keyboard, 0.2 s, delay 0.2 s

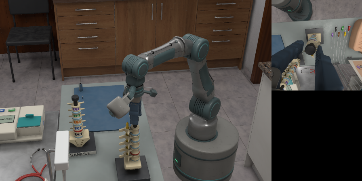R -1 902 1220, -1 100 0, -21 0 -98, 41. Base. Camera 2044, 0 53 85, 100 0 0

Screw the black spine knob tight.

> d7 w3 q23
